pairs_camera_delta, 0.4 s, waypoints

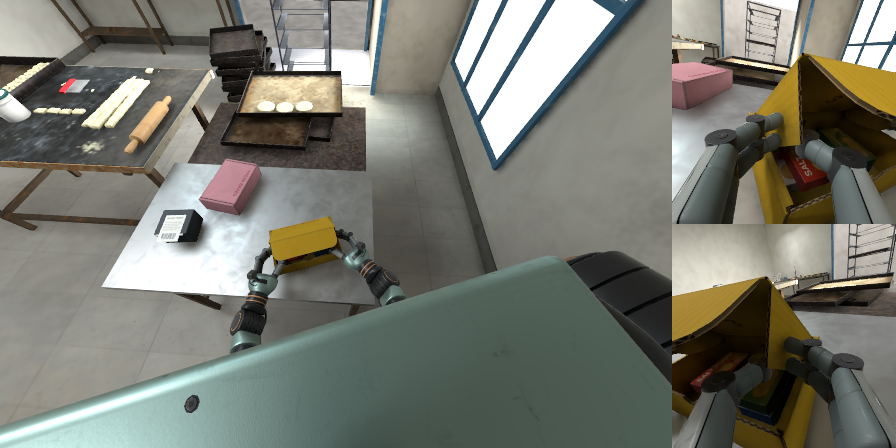R -5 43 789, -64 -60 47, 76 -48 43, 1, tips 0 -10 146, 12 8 146, -12 8 146. L -210 94 758, 15 -80 59, 98 5 -18, 1, tips 0 9 145, 12 -8 147, -12 -9 146. Base. Camera 806, 0 -51 -86

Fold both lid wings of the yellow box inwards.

R: position x=+0 y=+5 z=+6 rotation rx=+1.5 ry=+0.0 rz=+0.0 grip=-1 thumb thumb_x=+0 thumb_y=+9 thumb_z=-4 index index_x=+0 index_y=-8 index_z=-3 middle middle_x=+0 middle_y=-9 middle_z=-4 | L: position x=+1 y=+4 z=+6 rotation rx=+1.5 ry=-0.4 rz=+0.3 grip=-1 thumb thumb_x=+0 thumb_y=-11 thumb_z=-5 index index_x=+0 index_y=+10 index_z=-3 middle middle_x=+0 middle_y=+9 middle_z=-3 | base forward=+0 left=+0 turn_left=+0.0
